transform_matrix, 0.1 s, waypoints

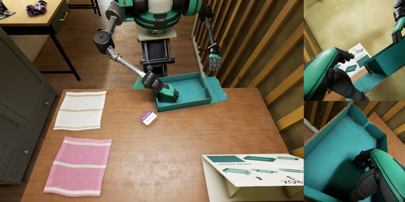R 548 -36 17, 0 2 -100, 1 100 2, 75, tips 14 0 122, 21 89 125, 4 90 125, -13 90 121, -27 92 108. L 424 269 54, 77 -35 -53, -49 21 -84, 96, tips 15 12 123, 21 -104 125, 4 -106 126, -13 -107 121, -28 -104 102. Base. Camera 1051 -212 774, -54 9 -84, 17 99 0
right matrix: -1.000 0.007 0.000 0.548 0.007 1.000 0.016 -0.036 0.000 0.016 -1.000 0.017; gripper: 0.075; thumb: 0.014 0.000 0.122; index: 0.021 0.089 0.125; middle: 0.004 0.090 0.125; ring: -0.013 0.090 0.121; little: -0.027 0.092 0.108
left matrix: -0.408 -0.492 0.769 0.424 -0.913 0.211 -0.349 0.269 0.010 -0.845 -0.535 0.054; gripper: 0.096; thumb: 0.015 0.012 0.123; index: 0.021 -0.104 0.125; middle: 0.004 -0.106 0.126; ring: -0.013 -0.107 0.121; little: -0.028 -0.104 0.102
base: 0.000 0.000 0.000

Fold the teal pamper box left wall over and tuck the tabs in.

right matrix: -1.000 0.006 -0.012 0.546 0.006 1.000 -0.011 -0.045 0.012 -0.011 -1.000 0.007; gripper: 0.083; thumb: 0.015 -0.007 0.121; index: 0.021 0.088 0.125; middle: 0.004 0.092 0.127
left matrix: -0.407 -0.495 0.768 0.430 -0.913 0.212 -0.348 0.269 0.009 -0.843 -0.538 0.045; thumb: 0.016 0.012 0.124; index: 0.021 -0.106 0.125; middle: 0.004 -0.107 0.126
